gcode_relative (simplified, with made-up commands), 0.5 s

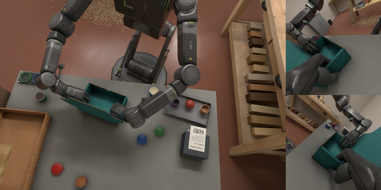R 561 -64 24, -4 17 -99, -20 96 17, 3, tips 17 36 122, 20 54 125, 5 54 123, -12 53 121, -27 53 109. L 543 144 18, 0 -1 -100, 17 98 0, 1, tips 21 -39 124, 23 -58 126, 3 -53 124, -12 -49 121, -27 -52 109. Base. Camera 776 341 1009, -36 -13 -92, -44 89 4

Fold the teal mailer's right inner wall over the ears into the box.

T1 G91 G1 X-0.5 Y1.2 Z-7.8 A-14.4 B-3.2 C0.5 S0.0
T2 G91 G1 X-0.5 Y0.1 Z0.3 A0.0 B0.0 C0.0 S0.0
